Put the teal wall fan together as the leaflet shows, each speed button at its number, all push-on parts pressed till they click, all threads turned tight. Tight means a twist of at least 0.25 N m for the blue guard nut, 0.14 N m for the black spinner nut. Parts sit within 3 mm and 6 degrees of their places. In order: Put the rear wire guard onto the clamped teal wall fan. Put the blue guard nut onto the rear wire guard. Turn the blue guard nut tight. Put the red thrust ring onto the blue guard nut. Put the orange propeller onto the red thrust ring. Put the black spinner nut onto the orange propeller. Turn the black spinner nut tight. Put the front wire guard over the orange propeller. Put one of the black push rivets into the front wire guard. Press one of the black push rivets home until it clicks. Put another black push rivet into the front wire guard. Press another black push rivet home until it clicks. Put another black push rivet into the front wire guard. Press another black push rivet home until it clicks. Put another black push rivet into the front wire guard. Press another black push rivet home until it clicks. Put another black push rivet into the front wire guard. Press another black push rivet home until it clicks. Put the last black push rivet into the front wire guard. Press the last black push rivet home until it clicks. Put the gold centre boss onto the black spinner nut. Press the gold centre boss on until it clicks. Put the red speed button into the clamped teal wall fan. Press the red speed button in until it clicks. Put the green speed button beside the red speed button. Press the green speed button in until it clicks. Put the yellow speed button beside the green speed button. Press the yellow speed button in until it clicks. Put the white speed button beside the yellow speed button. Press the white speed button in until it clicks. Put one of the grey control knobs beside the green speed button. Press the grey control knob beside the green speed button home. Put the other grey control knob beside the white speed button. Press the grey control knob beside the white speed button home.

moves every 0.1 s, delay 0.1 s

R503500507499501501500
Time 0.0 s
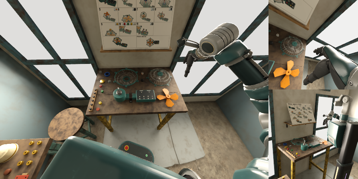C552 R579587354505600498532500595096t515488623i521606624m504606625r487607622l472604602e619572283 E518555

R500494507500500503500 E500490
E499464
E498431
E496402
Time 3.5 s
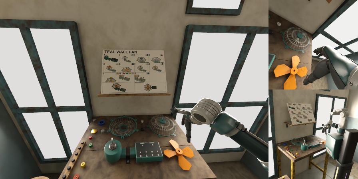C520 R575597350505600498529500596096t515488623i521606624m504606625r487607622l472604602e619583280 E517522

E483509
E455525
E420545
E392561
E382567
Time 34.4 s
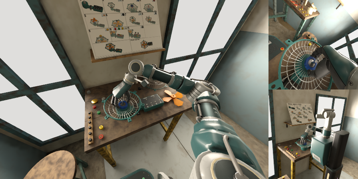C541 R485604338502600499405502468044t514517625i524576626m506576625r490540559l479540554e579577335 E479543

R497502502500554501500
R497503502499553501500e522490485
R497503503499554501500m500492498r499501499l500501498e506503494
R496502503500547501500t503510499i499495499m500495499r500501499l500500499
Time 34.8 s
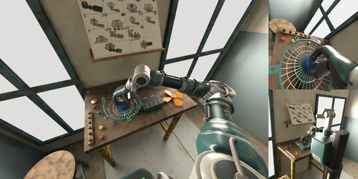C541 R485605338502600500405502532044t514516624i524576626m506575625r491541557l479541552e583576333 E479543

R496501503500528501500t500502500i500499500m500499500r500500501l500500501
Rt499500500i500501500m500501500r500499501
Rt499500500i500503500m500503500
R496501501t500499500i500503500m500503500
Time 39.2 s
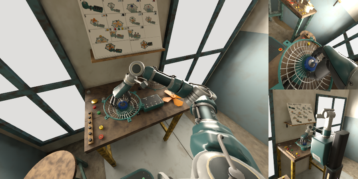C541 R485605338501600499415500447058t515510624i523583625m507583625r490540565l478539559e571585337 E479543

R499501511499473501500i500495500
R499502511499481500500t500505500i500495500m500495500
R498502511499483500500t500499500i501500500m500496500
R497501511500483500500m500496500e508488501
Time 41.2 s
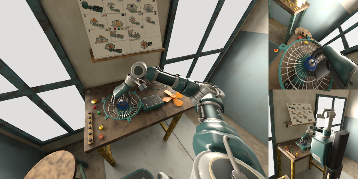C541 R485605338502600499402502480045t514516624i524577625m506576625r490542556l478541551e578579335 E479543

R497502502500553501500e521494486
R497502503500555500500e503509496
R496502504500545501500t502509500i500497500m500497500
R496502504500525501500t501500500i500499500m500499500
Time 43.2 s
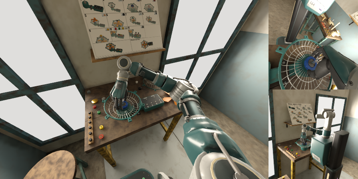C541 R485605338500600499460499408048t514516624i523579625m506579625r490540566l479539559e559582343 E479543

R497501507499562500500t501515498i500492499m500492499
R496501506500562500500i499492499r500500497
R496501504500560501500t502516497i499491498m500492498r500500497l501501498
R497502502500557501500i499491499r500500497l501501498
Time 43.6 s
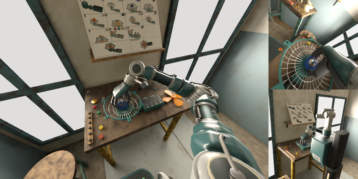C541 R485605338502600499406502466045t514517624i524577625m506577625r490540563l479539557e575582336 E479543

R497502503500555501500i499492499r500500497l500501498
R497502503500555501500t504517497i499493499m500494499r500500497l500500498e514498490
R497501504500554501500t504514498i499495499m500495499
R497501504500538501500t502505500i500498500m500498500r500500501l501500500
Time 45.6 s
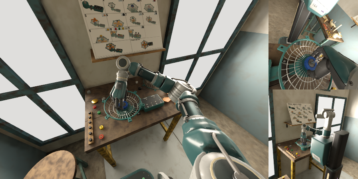C541 R486605337500600499468499405049t515515624i524580625m506578625r490540566l479539559e557583343 E479543

R497501509499561500500t501513499i500494500m500494499r500500497l501500497
R496501508499562500500t501516497i499492499m499491498
R496500506500562501500r500500497
R496501504500559501500t500516497i499491499m500490498r500500497l501500498
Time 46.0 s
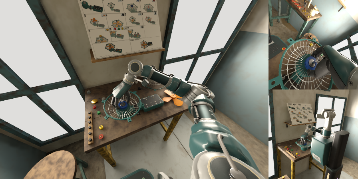C541 R485605338502600499411501454046t515518624i524578625m506579625r490540564l479539557e573583337 E479543

R497502503500556501500i499492499m500491499l500500498
R497502503500555500500i499493499m500492499r500500497l500500498e524493486
R497502504500557500500t503517497i499494499r500500497l500500498e505506495
R497501505500549501500t502509499i500497500m500495499r500500499l500500499e496506501
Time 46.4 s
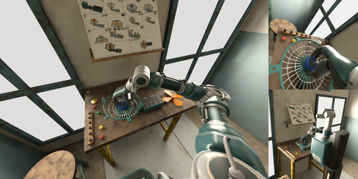C541 R485605337502600499405502531045t513517624i524576625m506578625r491540560l479539555e581582333 E479543

R497501505500528501500t501501500i500499500m500499500r500500502l500500501
R497501503500500500500t501500500i500501500m500501500r500500502
R497501502499471499500t500499500i500503500m500502500
R498501502499452499500i500503500m500503500
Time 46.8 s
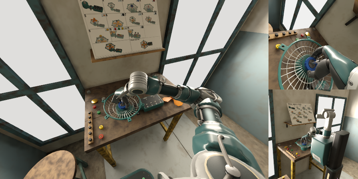C541 R485605338501600500422501562049t514514624i524576625m506578625r491540561l479539555e580586333 E479543

R498498503499445500500t499499500i500503500m500504500
R497496506499444501500t500496500i500505500m500504500r500500502l500500502
R497496508499443502500i500505500
R498498509499442502500t501498500i500503500r500500502
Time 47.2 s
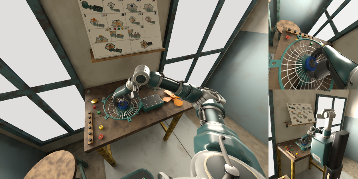C541 R485606338502600499400502502054t514512624i524581625m506582625r491540561l479539555e579586333 E479543

R499499509499442501500m500501500r500500502l500500502
R498499510499443501500t501505500i500496500m500496500r499501503l500500503
R498500511499444501500t501506500i500495500m500495500e476490513
R498501511499451501500i500495500m500495500e486479511
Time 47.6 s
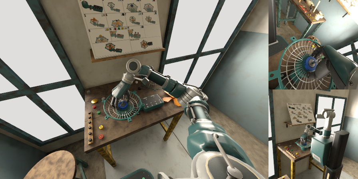C541 R485605337500600499431499428057t515511624i524583625m506582625r490540565l478539558e564588339 E479543

R498502512499471500500t500504500i500495500m500495500e503476506
Rt500499500i499500500m500495500e518480500
R498502511499501499500t499501500i500499500m500499500
Rt500507499i500496500m500498499r500500499l501500499
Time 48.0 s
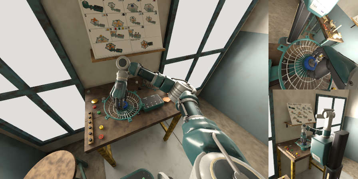C541 R485605337500600499473499404049t516514624i523579625m506577625r490541566l478539560e555583344 E479543

Rt500514498i500493499m500495498r500500497l501500497
Rt501516498i499493499m500493498
Ri499493499r500500497l501500497
Rt501516497i499492499m500491498r500500497
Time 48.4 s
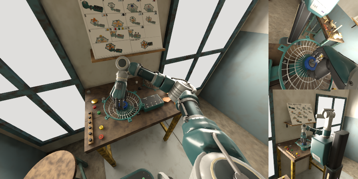C541 R485605337500600499474499404046t515516624i524578625m506577625r490540563l479539557e555583344 E479543

R497501511l501500498
Rr500500497l500500498
hold
R497501511r500501497l500500498
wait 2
R497501511499519500500t501517498m500493499r500501498l500501499
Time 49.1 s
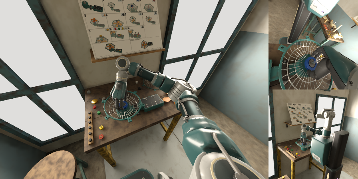C541 R485605337500600499473499404046t515516624i524577625m506576625r490541558l479539553e555583343 E479543

R497501510499541500500
R498501509500557500500
R497501508499560500500m500492498r499502499l500501499
R497501507499560500500
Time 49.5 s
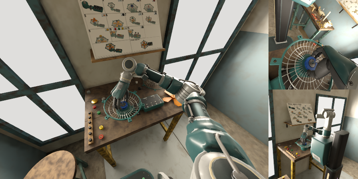C541 R485605337501600500435500424046t515516624i524577625m506576625r490542556l478540552e565583340 E479543

R496501505499560500500
R497502503500558500500
R497502502500554501500
R497503503500553501500
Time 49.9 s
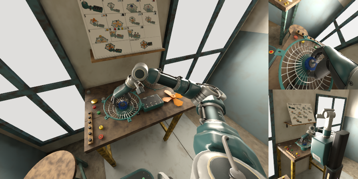C541 R485605337502600499400502495046t514515624i524576625m506576625r489543556l478541551e580581333 E479543

R497503504499555500500t505517497e510496495
R497502504500549500500t503511499i499497500m500496499e498497503
R497502504500529500500t500502500i500499500m500499500e501496501
R497501503500502500500t499499500i500501500m500501500e512489495
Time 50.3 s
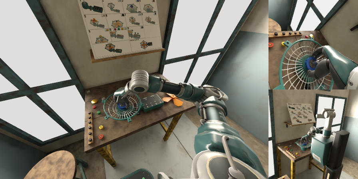C541 R485605337500600500425500567046t514515624i524576625m506576625r489543556l478541551e579582334 E479543

R498502503499474499500t499499500i500502500m500502500
R498501503499454499500t500499500i500503500m500503500
R498498503499446500500t499498500i500503500m500503500
R497497505499446501500t501496500i500505500m500506501r500498502l500499501
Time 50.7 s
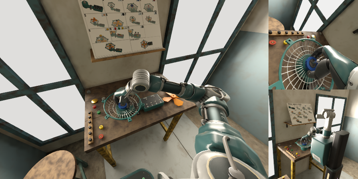C541 R485606337501600500409501542051t513513624i524579625m505578625r489543556l478541551e582581332 E479543

R497497507499445501500t501497500m501505500r500499504l500499503
R498498509499444501500t502499500i500503500m501503500r500498507l501497504
R498498509499443501500l501499505
R499499510499443501500t501503500i500497500m500497500r500499506l501500506
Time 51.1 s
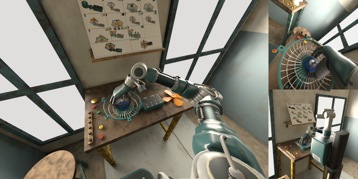C541 R485605337501600499410500456059t514510624i524583625m506584625r490541561l478539555e571584337 E479543

R498500511500443501500t501505500i500495500m500495500
R498501511500447501500t500505500i500495500m500495500e478488511
R498501511499466501500t500504500i500495500m500495500e496485505
R498501511499491500500t500504500i500495500m500495500e516485499
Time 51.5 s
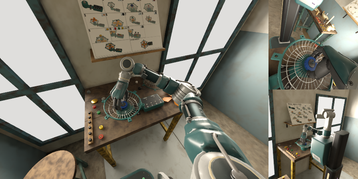C541 R485605337500600499468499405050t515514625i524578625m506579625r490540566l479539560e556584343 E479543

R499502511499523499500t500499500i500495500m500499500e541488490
R499502510499547498500t500505500i500498500m500498500l500500499
R498501509499559499500t501511499i499496500m500495499r500500497l500500498
R497501508500562500500t502517497i499494499m500493498l501500497
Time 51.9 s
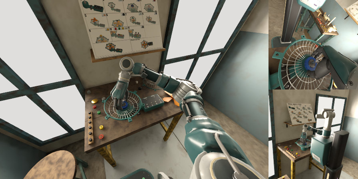C541 R486605337501600499447500415048t514514625i524576625m506578625r490540566l479539559e563583342 E479543

R496501507500562500500i499493499m500492498r500500497
R496501505500561501500t503517497i499491499m500491498r500500497l501501498
R497502503500557501500l501500498
R497502502500555501500r500500497l500500498
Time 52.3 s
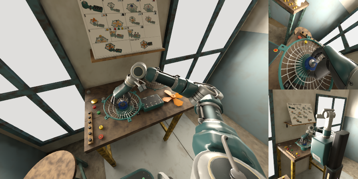C541 R485605337502600499400502492045t514516624i524575625m506576625r490540562l479540556e581580333 E479543

R497502502500555500500l500500498e519495489
R497502503500555501500t504516498i499493499m500493499e502504497
R497501504500541501500t502507500i499497500m500497500
R497501503t501500500i500501500m500501500r500500501l500500501
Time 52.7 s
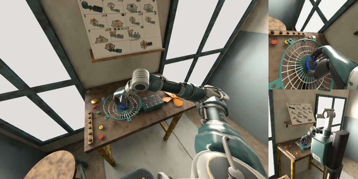C541 R485606337501600499417501555045t513516624i524575625m506576625r490540560l479540554e580583333 E479543

R497502502500490499500t500499500
R497502502500464499500t500499500i500502500m500502500
R498500502499449500500t500499500i500503500m500502500
R497497503499446501500t500497500i500504500m500504500
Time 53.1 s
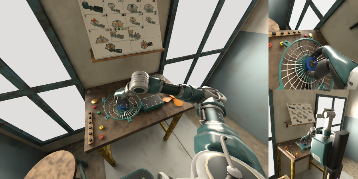C541 R485607338501600500414501551049t513513624i524577626m506578625r490540560l478540555e581584332 E479543

R497497506499446501500t501497500i500506500m500505500r500500502l501500502
R497497508500445501500i500505500r500501503l500500502
R499498509499443501500t501499500i500502500r500501503
R499499509499443501500r500500502l500500502
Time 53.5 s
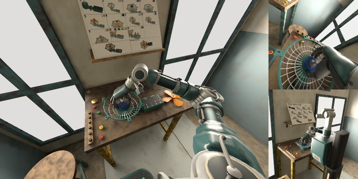C541 R485606337501600499405501468058t514510624i524584626m506583625r490541563l478540556e573585336 E479543

R499500510499443501500t501506500i500495500m500495500r500499503l501499503
R498501511500444501500t501505500e476490513
R498501512499454501500t501505500i500495500m500495500e486483510
R498501512499475500500t500504500i500495500m500495500e504481504
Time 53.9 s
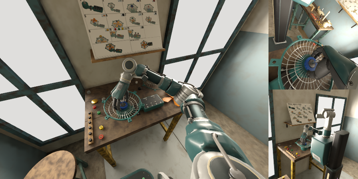C541 R485606337500600499451499413051t515514625i524580626m506579625r490540566l479539559e560586341 E479543

R498501511499504499500t500499500i500499500m500495500e527484496
R499502510500534499500t499500500m501500500
R498502510499553499500t500506499i499497499m500498499r500500499l500500499
R498501509499561500500t501513498i499494499m500494498r500500497l500500498
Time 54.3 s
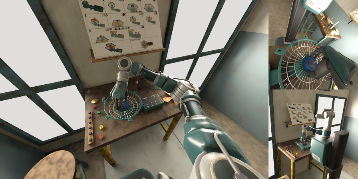C541 R486605337501600499457500410049t515514625i524579626m507577626r490540566l479539560e560582342 E479543

R497501508499562500500t501516498i499492499m499491498l501500497
R496500506500561500500r500500497
R496500504500559500500t501515498i499492499m499490498r500500497l501501497
R497502503500557501500r500500497
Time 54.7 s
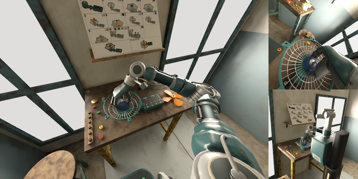C541 R485605337502600499402502480045t515516624i523576625m506577625r490540563l479539556e579580334 E479543

R498502503500555501500t501516497i500493499r500500497l500500498e529490482
R498502503500555501500r500500497l500500498e509504491
R497502504500552501500t502511499i500495500m500494499r500500498
R497501504500533501500t501503500i500499500m500498500r500500501l500500501
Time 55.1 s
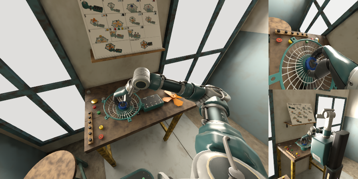C541 R485606337501600499415501553045t513516624i524576625m506577625r490540559l479540553e579584333 E479543

R498501503500508500500t501500500i499501500m500501500
R498501503500479499500t501499500i499502500
R498501502499457499500t500499500i500502500m500502500
R497499502499447500500t500498500i500502500m500503500
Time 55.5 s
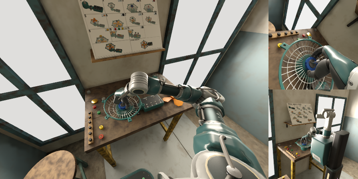C541 R485606338501600499420501560049t514514624i523578625m506578625r490540560l479540555e580584333 E479543

R497497504499446501500t500495500i500504500m500505500r500500501l501500501
R497497507499445501500i501505500r500500503l500500502
R498497509499444501500t500498500i501503500r500501503l500499502
R498499509500443501500r500501503l500499502
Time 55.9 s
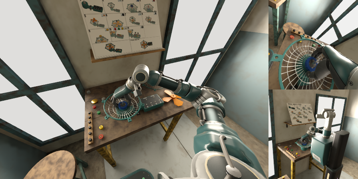C541 R485606337502600499401501489058t514510624i523582625m506582625r490540562l479540556e578585333 E479543

R499500509499443502500t501503500i500498500m500498500r500500503l500500503
R499500510499443501500t501506500i500495500m500495500
R498500511499445501500i500495500e478488512
R497501512500462500500t500505500i500495500m500495500e492482508
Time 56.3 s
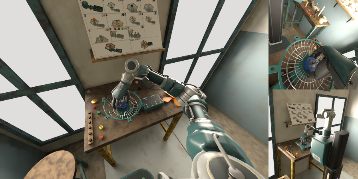C541 R485606337500600499440499420054t515512624i524581625m506581625r491540566l478539559e563587340 E479543

R497502512499484500500t500499500i500495500m500495500e510482502
R498502511i500499500m500495500e522487497
Rt499504500i500499500m500499500
Rt500512499i500496500m500498499r500501498l501500498
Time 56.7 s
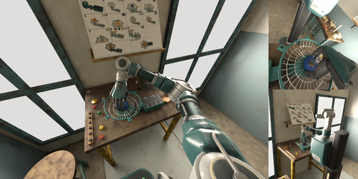C541 R485605337500600499473499404049t516512625i524577625m506576625r491540566l478539559e555583343 E479543

Rt501518497i499493499m500495498r500500497
R497502512499505500500t501518497i499492499m500493498l501500497
R497502511499521499500t502521496i499490498m500491498r500500497
R498502510499543499500t502523496i499488498m500489498l500500498
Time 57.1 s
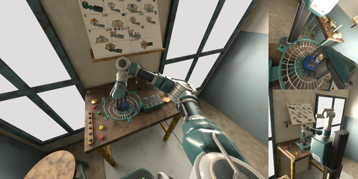C541 R485606337500600499473499404046t515515624i524577626m506576625r491540563l479539557e555583343 E479543

R498501509499557499500r499500497l500500498
R498501508500561500500m500489497r499500497l500501498
R497501507500561500500
R497501505500560500500t504523495r500501497l500501498e559477471
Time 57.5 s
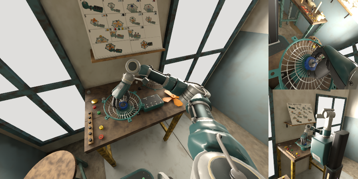C541 R485606337501600499420501441045t514516624i524576625m506575625r490540560l479540554e570584338 E479543

R497502503500558501500
R497503502500556501500
R497503502500555501500m500490498r500501499l500501498e523492486
R497503502500556500500
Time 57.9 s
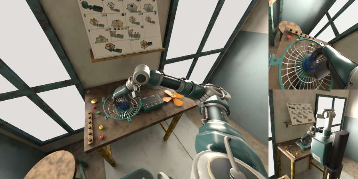C541 R485606337501600500401501516045t514515624i524575625m506575625r490541557l478541552e582580332 E479543

R497502503500545501500t503512499i499495499m500495499l500500499
R496502503500524501500t500499500i500499500m500499500r500499501l500499501
R497502502499496500500i500501500m500501500
R497502502499469499500t500499500i500502500m500502500
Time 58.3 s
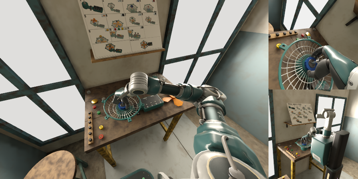C541 R485606338500600500427500568048t513513624i524575625m506575625r490541557l478541551e580582334 E479543

R497501501499452499500t500499500i500503500m500502500
R497499502499446500500t500498500i500503500m500503500
R496498504499445501500t501496500i500505500m501507501r500500502l500500502
R497498506499444501500t501498500i500505500m501508501r500500504l501499503
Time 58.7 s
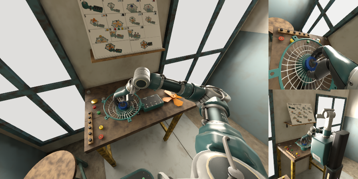C541 R485606337502600499401502511053t514512624i524580625m505579624r490540558l478541552e581582333 E479543

R498498508499443501500i500503500m501507501r500499504
R498499509499443501500m501502500r500500505l501498503
R498499510499443501500t501505500i499496500m500495500r500500505l500499505
R498500511499444501500t501506500i499495500m500495500l500500504
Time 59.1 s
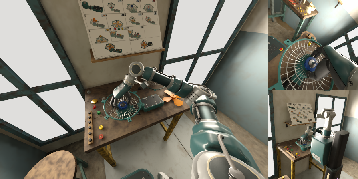C541 R485606337501600499417500444060t514510624i524584625m507585625r490540563l479539555e571585338 E479543

R498500512499451501500i500495500m500495500
R498501512500471500500t500499500i500495500m500495500e499488504
R498502511500497500500i500495500m500495500e520485498
R499502511500528499500i500495500m500495500e547487488
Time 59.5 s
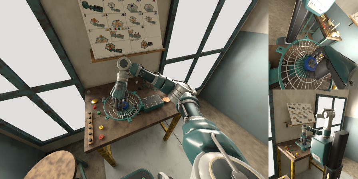C541 R485605337500600499471499404050t516514624i524578625m507579625r490540566l478539559e555585343 E479543

R498502510499550499500t500501500i500499500m500499500e564490479
R498501509499560499500t500510499i499496499m500496498r500500499l500500499e571488473
R497501508499561500500t501518498i499492499m499492498r500500497l501500497
R496500507500561500500t501521496i499489498m499489497
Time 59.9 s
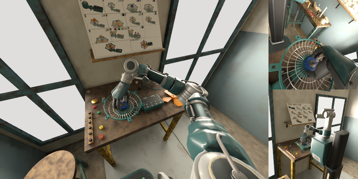C541 R485606337501600499427501431047t515515624i524576625m507577625r490540566l478539559e568583339 E479543

R496500506500560501500r500500497l501501497
R497501504500557501500t501522496i498488498m500488497r500500497
R497502504500555501500r500500497l500500498
R497502505500556500500t507522496r500500497l500500498e514498491
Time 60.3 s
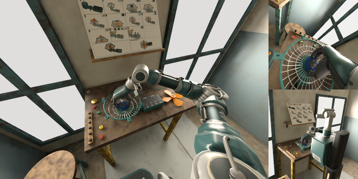C541 R485606337502600499401502514043t510516624i525573625m507576625r490540562l479540555e582580333 E479543

R498501507500555501500t508518498i498493499m499490498e499504499
R500503508500482500500t505507500i499499500m499496500r500500501l500501500e522481488
Rt506500500i499504500m499499500l500500501e529472486
Rt503500500i500503500m499500500
